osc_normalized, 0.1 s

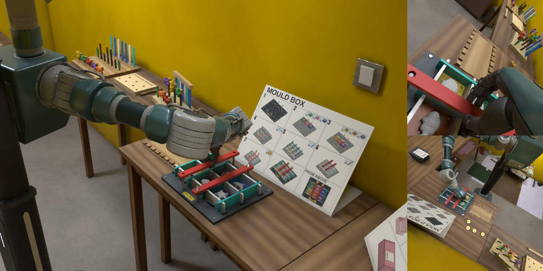R 416 -343 82, 2 2 -100, 30 95 3, 17, tips 15 30 125, 24 61 125, 6 62 125, -10 42 56, -22 42 51. Base. Camera -521 -986 833, 71 50 -50, 59 -81 2

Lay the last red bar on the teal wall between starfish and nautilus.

[-0.003, 0.002, -0.025, 0.000, 0.000, 0.000, 0.95, 0.000, 0.000, 0.000, 0.000, 0.000, 0.000, 0.000, 0.000, 0.000, 0.000, 0.000, 0.000, 0.000, 0.000, 0.000, 0.000, 0.000, 0.000]
